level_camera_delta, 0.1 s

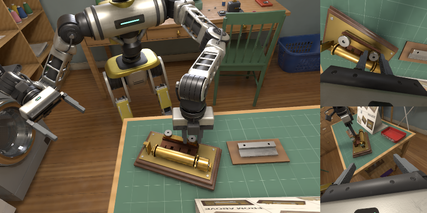R -328 436 404, 78 50 -38, -44 0 -90, 110. L 50 520 376, 0 100 0, 100 0 -6, 33. Base. Camera 1413, -7 70 71, 100 10 0

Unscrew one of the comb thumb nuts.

L500500500500442500481 B500500500
